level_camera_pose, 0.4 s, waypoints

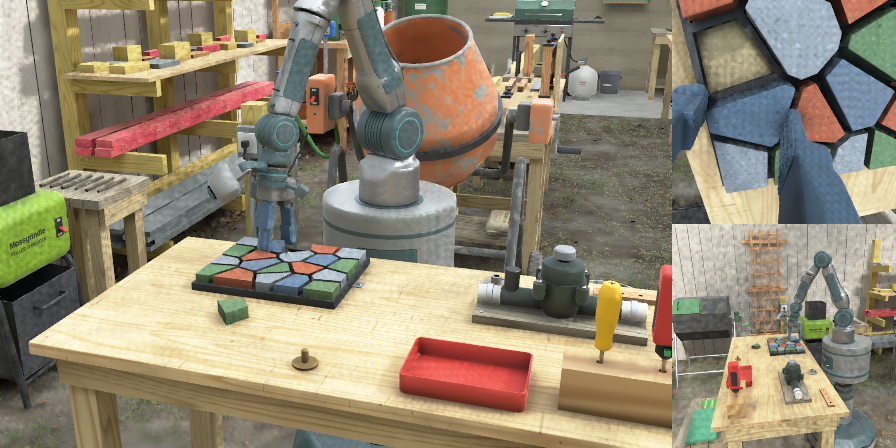R -157 581 1543, -12 98 -16, -58 -20 -79, 67. Base. Camera 625, 0 33 95, 100 1 0
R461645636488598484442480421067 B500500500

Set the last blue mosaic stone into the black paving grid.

R461646636489598484442480421082
